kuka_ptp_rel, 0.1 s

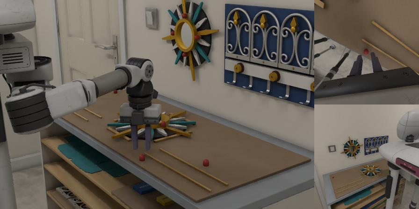R joints 106 98 -78 135 -75 93 -24, 502 -201 58, 0 1 -100, 81 -59 -1, 26. Torso joints 576. Base. Camera 9 -1400 569, 40 87 -29, 91 -42 -3

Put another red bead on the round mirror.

PTP_REL {A1 0.23, A2 -0.43, A3 -1.29, A4 0.88, A5 -1.89, A6 -0.94, A7 0.91}
